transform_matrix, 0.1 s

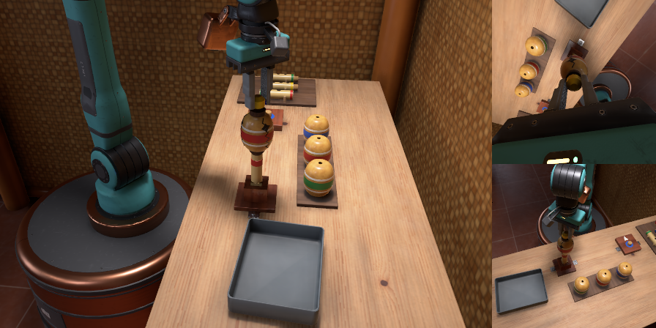R 414 -391 247, 0 0 -100, -89 -46 0, 27. Camera 280 -1140 616, 12 82 -56, 99 -15 0
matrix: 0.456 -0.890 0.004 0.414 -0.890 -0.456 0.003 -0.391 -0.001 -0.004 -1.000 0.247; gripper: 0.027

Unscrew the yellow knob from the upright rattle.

matrix: 0.472 -0.881 0.003 0.414 -0.881 -0.472 0.004 -0.391 -0.002 -0.004 -1.000 0.248; gripper: 0.042
